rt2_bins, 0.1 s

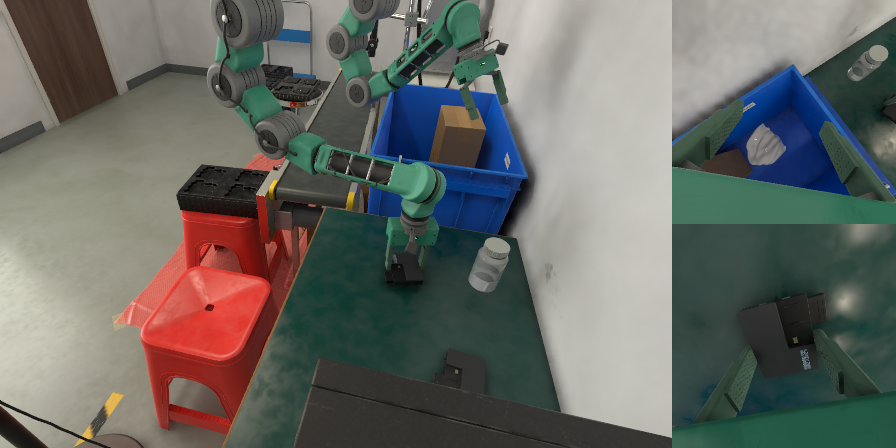R 443 -166 785, 0 0 -100, -73 -69 0, 73. L 413 236 1080, 57 0 -82, -30 -93 -21, 104. Base. Camera 713 -800 1440, -48 61 -62, 77 64 4

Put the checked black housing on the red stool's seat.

0 128 128 139 128 128 128 99 128 128 128 128 128 128 0 128 128 128
